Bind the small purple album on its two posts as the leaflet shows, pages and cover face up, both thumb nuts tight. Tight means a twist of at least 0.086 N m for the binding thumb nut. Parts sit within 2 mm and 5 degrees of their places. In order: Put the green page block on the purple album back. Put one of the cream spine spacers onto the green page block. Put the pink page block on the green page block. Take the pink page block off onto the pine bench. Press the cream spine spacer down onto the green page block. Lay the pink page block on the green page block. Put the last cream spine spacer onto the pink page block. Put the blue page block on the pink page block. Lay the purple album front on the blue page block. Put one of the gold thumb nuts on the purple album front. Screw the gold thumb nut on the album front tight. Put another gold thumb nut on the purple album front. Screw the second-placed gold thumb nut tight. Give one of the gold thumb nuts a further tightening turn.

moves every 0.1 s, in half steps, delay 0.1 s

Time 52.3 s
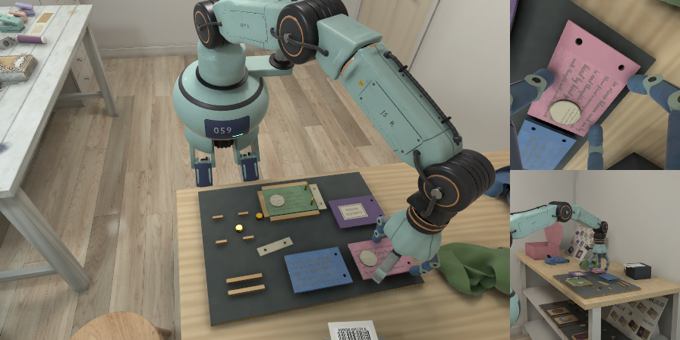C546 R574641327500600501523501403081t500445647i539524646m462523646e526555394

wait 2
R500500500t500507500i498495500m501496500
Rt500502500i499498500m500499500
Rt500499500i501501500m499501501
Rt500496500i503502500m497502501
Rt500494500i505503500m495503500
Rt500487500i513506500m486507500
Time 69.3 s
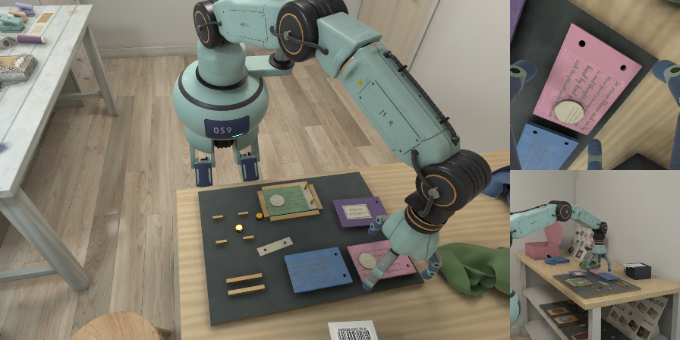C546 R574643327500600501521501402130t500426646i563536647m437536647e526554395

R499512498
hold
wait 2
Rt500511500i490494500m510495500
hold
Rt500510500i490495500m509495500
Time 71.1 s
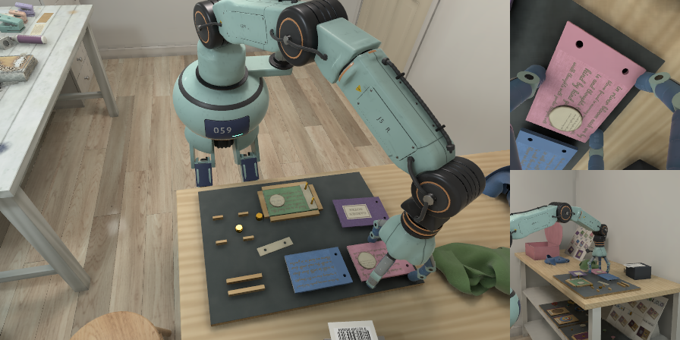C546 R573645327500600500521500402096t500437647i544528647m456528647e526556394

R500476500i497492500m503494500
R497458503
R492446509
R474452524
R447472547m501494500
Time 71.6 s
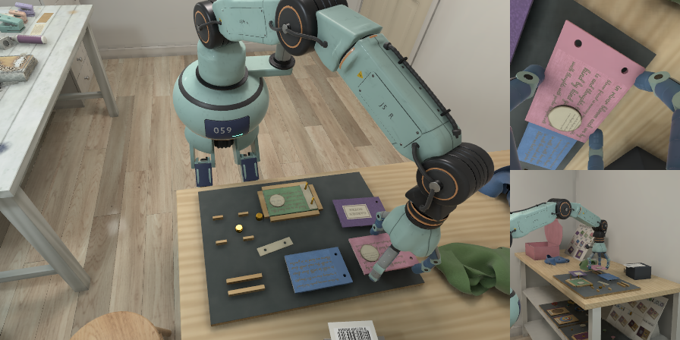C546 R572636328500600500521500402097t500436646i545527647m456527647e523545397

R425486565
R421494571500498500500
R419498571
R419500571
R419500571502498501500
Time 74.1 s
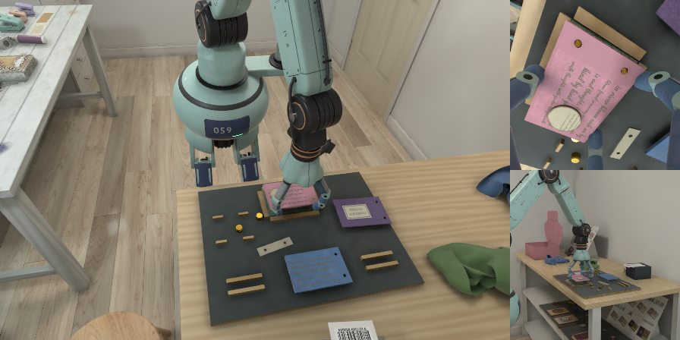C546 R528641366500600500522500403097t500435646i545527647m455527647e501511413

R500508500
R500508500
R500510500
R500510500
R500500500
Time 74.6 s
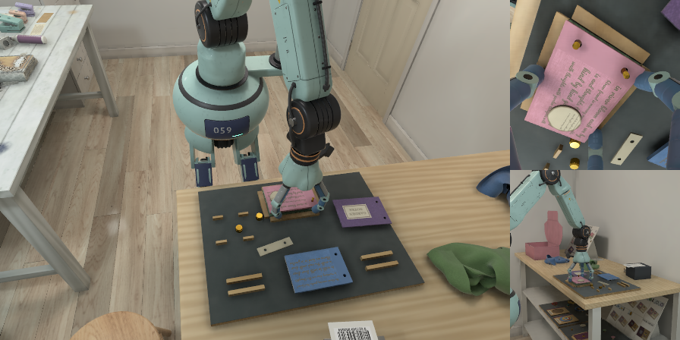C546 R528644366500600500523500403097t500435646i545527647m455527647e502513412

hold
R500500500
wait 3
Rt500509501i497495500m501496500
Rt500504501i499497500m500498500
Rt500499500i501500500m499500500
Rt500497500i503501500m498501500
Rt500496499i504502500m496502500
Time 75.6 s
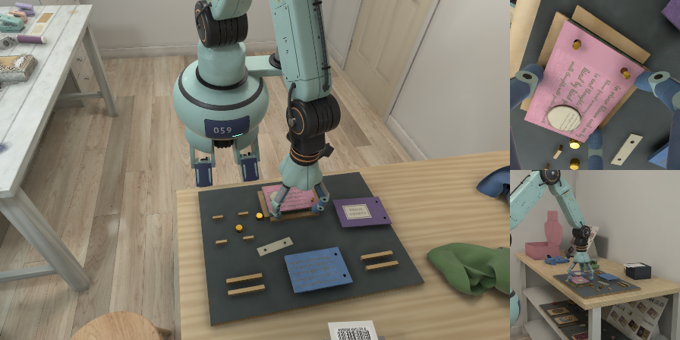C546 R528644366500600500523500403098t500434646i545527647m455527647e502512412

Rt500490499i516509500m484509500
Rt500487500i526514498m479511500
Rt500494501i526514497
Rt500497500i511505498m492504499
Rt500499500i499499500
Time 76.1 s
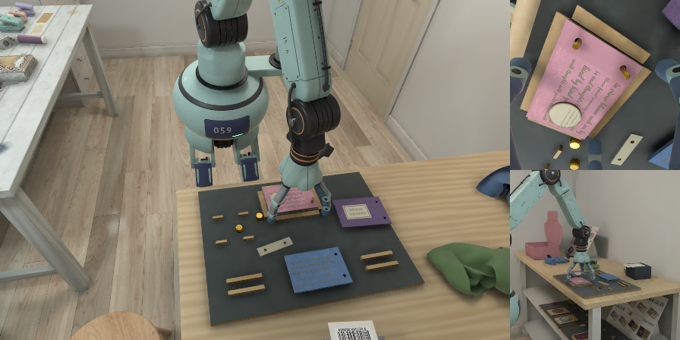C546 R528644366500600500522500403142t500421646i572542645m434538647e502513412

Rt500500501i494497502
Rt500502501i496498501
hold
Rt500501500
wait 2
R500490500t500508500i492495500m509495500
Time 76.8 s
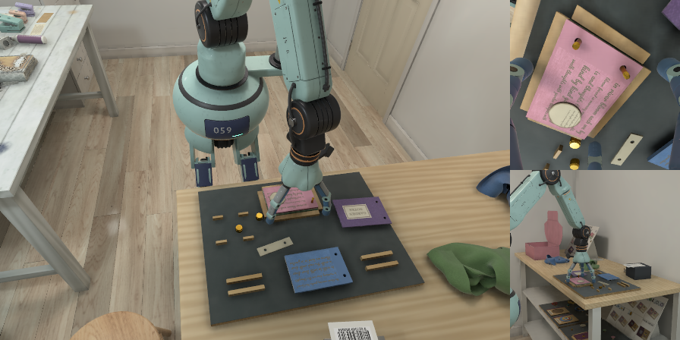C546 R528644366500600500523500403139t500422647i567539647m433539646e502513412

R500480500t500511500i490494500m511494500
R499474498t500510500i490494500m510494500
R498474494t500507500i490494500m510494500
R495472483500498500500t500505500i490494500m510494500
R492472471500496500500t500505499i490494500m510494500
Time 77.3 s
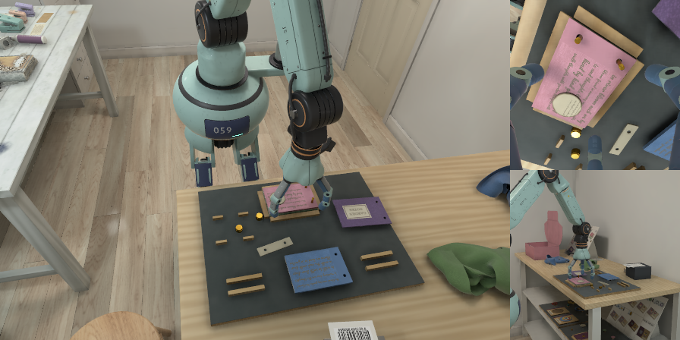C546 R528639365500600500523500403112t500435647i555532647m445531647e501510415

R489474463500494500500t500506499i490494500m510494500
R488478458500492500500t500508500i490494500m511494500
R486488452500490500500t500509500i490494496m511494496
R485498448500488500500t500509500i490494492m511494491
R484504446500486500500t500509500i488493487m511494487
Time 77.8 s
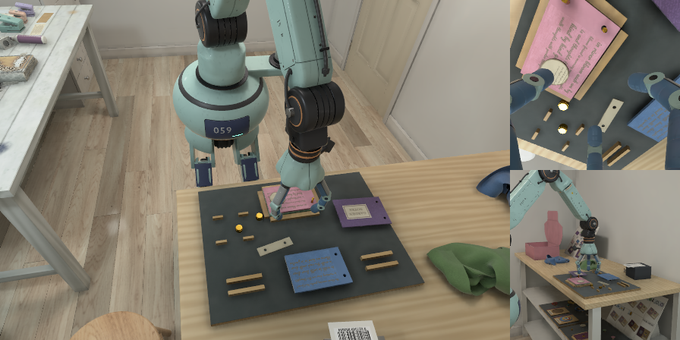C546 R524633353500600500530500405076t500447647i537521645m464521644e498512411

R485504448500488500500t500511496i490494490m510495490
R487508454500492500500t500512492i491495494m508495494
R488512458498494501500t500512489i497498498m503498498
R491516467498494501500t500513490i497498499m503498499
R494518479t500510494
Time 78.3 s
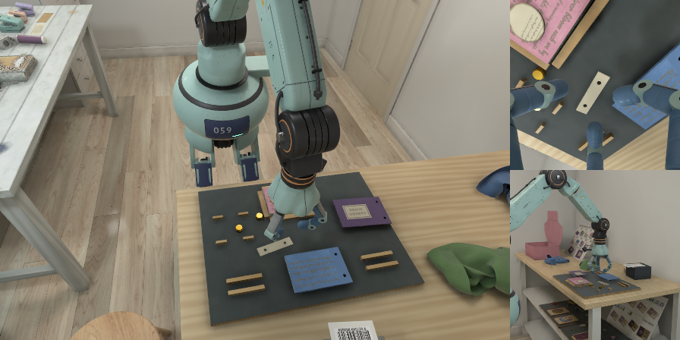C546 R521634341500600500538500408046t500463639i524514633m476514633e498518405

R497522490t500506499i498499499
R499524496t500500502i491495495m508495496
R499524498t500496501i499500500m500500501
R500522500t500499498m499501501
R500520500t500503498
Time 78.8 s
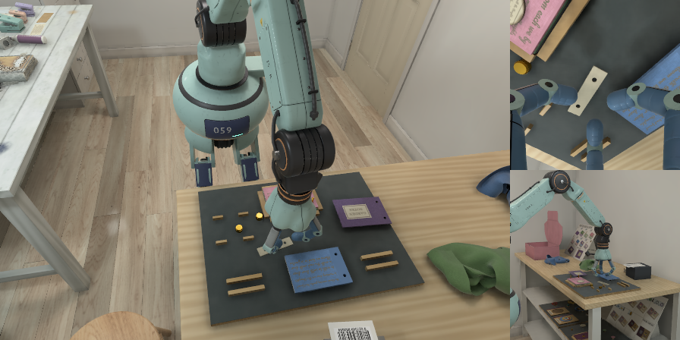C546 R520640338500600500540500408032t500471635i519511630m481511631e498522401

R500518500i502501501
R500512500
hold
hold
hold
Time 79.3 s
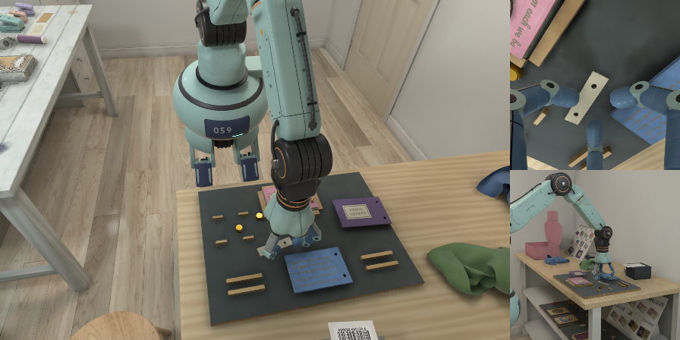C546 R520644338500600500540500408035t500474633i522513632m478513632e499524399

R500502500
R502506501
R502510501500498500500
R502512501
R501512502
R500510500
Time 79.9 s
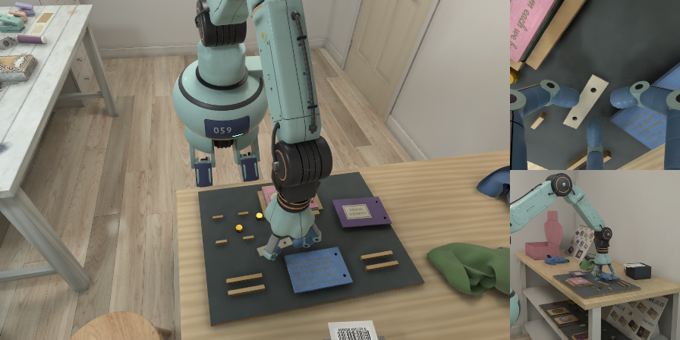C546 R521646338500600500541500409035t500474633i522513632m478513632e499525399

R500510500
R500512500
R500510500
R500510500
R500510500
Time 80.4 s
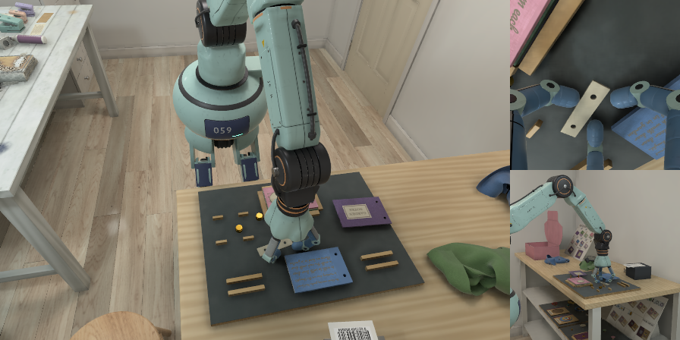C546 R521649338500600500541500409035t500474633i522513632m478513632e499527398

R500508500
R500500500
Rm499500501
hold
hold
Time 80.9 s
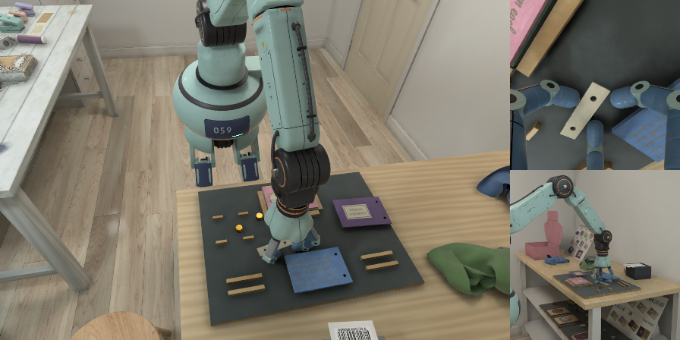C546 R521650338500600500541500409036t500474633i522513632m478513633e500527397

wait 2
Rt500505500i496498500m504497500
hold
R500502500t500505500i496498500m504497500
Rt500503500i496497500m504498500
Rt500498500i496497500m501500500
Ri496497500
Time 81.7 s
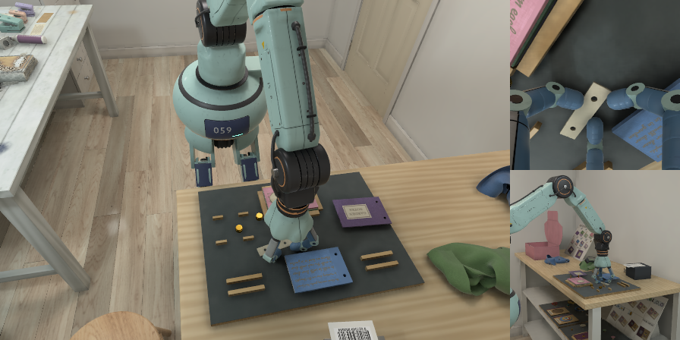C546 R521650338500600500541500409027t500479633i518511633m481511633e500527397

Ri495497500m499500500
Ri496497500
Ri496497500
Rt500502499i499499499m501499499
Rt500504499i497498498m504498498
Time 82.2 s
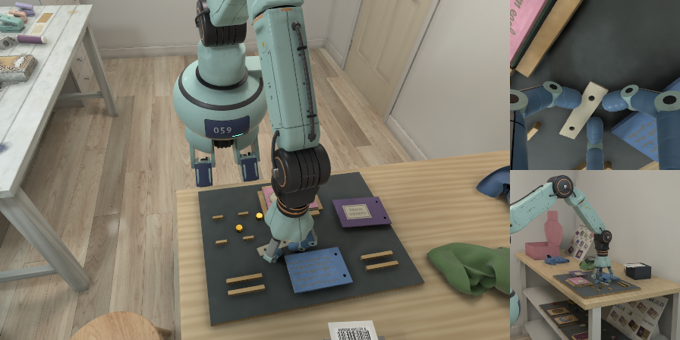C546 R521650338500600500541500409025t500476633i514508633m482511633e500527397

Rt500505498i497498497m505497497
Ri496497497m504498498
hold
Ri498496498m501497499
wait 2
R500488500
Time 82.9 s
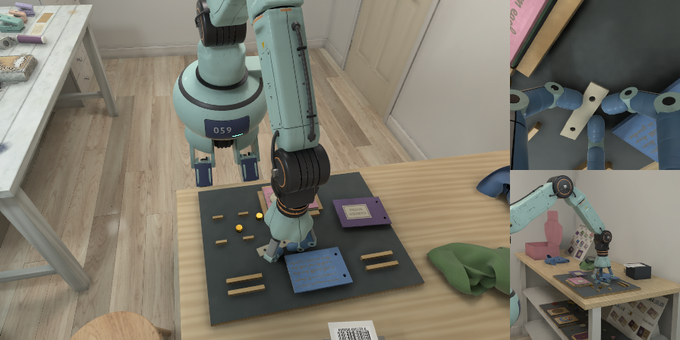C546 R521650338500600500541500409021t500478632i512509632m485510631e500527397

R500476500
R500470500
R500470500i500495499m500498500
R500470500
R502470501
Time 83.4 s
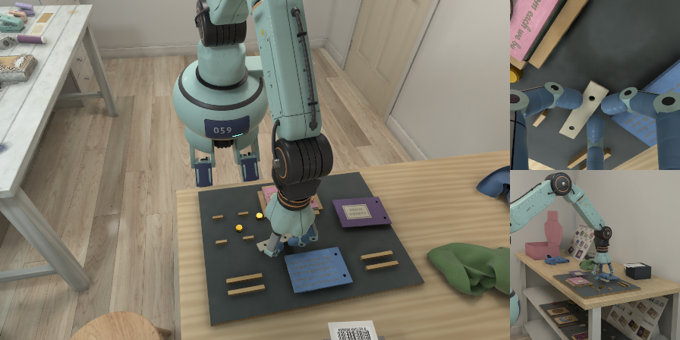C546 R521644338500600500541500409020t500478633i512509631m485509631e499524400

R508468514502494499500
R518470528502484499500
R527480544502470501500
R532492553502458501500
R531498551502448501500
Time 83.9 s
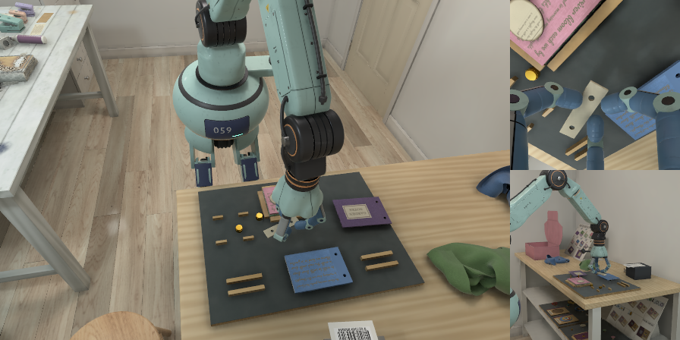C546 R524636344500600501552501415020t500477633i512509632m485509631e499518406

R530500546502440501500
R526500538504440501500
R523500537505440503500
R523500537503440503500
R524500539502438501500
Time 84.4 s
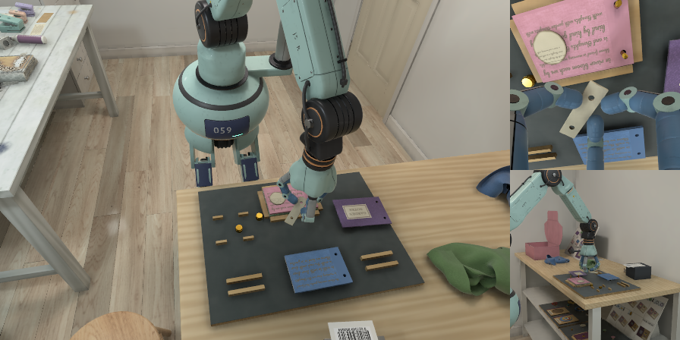C546 R532636357497600502589504454020t500477633i512509632m485509631e503514411

R524500541502440501500
R527500544501444504500
R534502553501450504500t500505497i501496500m499498500
R535504556501458502500
R527514542502474499500
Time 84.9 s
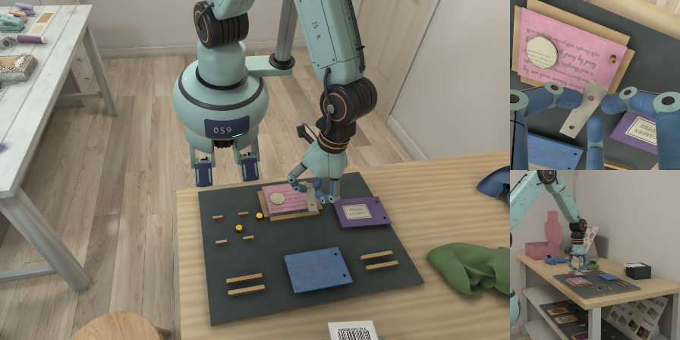C546 R539636369493600501599507507020t500477633i512509632m485509631e507511417

R515522525502490499500
R505516511
hold
R500500500500500500500
hold
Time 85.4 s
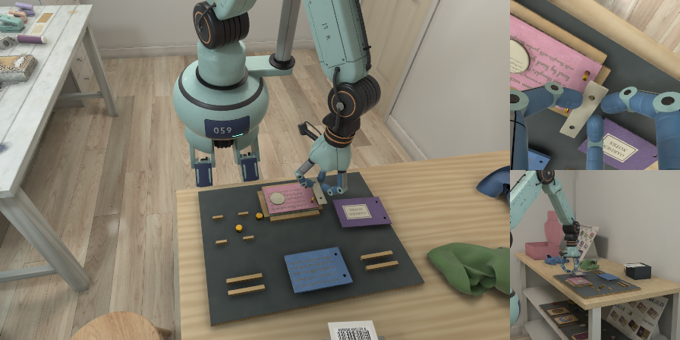C546 R543639376493600500598507520021t500477633i512509632m485509631e510511418

hold
R496500501
R491502505
R489502505
R490500503500498500500
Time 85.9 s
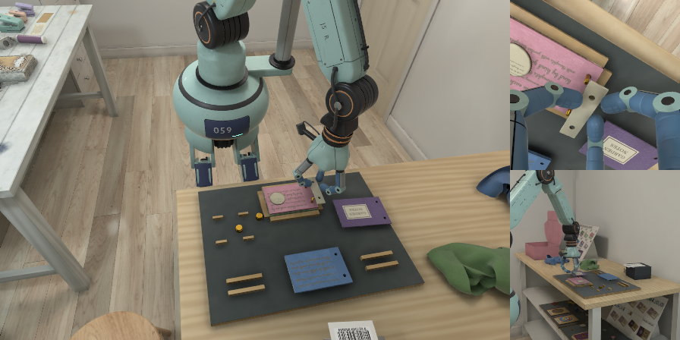C546 R542640376493600500598507520021t500477633i512509632m485509631e510511418

R490500503
R489502505
R489502505
R492504502
R496508501
